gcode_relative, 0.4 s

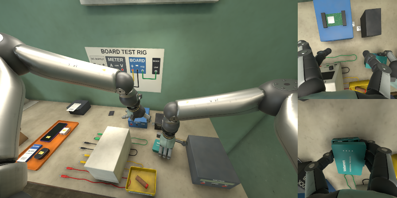R 447 -25 21, 5 -1 -100, -99 13 -5, 56, tips 0 -37 142, 23 37 146, 0 37 146, -23 37 147. L 528 143 151, 37 -5 -93, -13 -99 0, 83, tips 0 51 145, 23 -98 133, 0 -50 146, -23 -101 131. Base. Camera 136 17 595, 79 15 -59, 18 -98 0

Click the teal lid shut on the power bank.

T1 G91 G1 X0.7 Y-0.3 Z8.0 A0.0 B0.0 C0.0 S41.3
T1 M100 (thumb) 0.0 -8.2 6.5
T1 M100 (index) 0.0 3.7 2.1
T1 M100 (middle) 0.0 5.2 2.2
T1 M100 (ring) 0.0 5.1 1.4
T2 G91 G1 X0.3 Y0.1 Z-0.2 A0.0 B0.0 C0.0 S82.5
